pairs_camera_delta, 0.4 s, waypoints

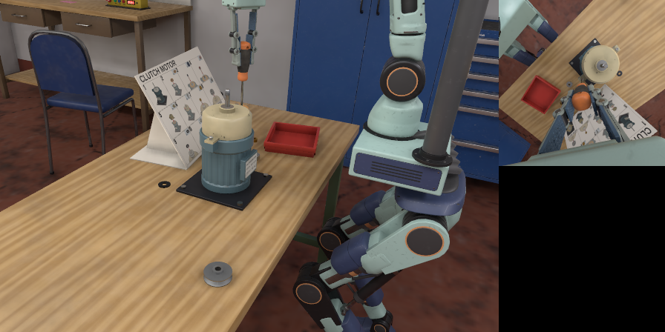R -16 -285 1109, -2 91 42, -78 25 -57, 30. Base. Camera 606, 4 -88 -46

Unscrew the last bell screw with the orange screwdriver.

position x=+0 y=-5 z=-3 rotation rx=-0.1 ry=+1.2 rz=+0.6 grip=-30 | base forward=+0 left=+0 turn_left=+0.0
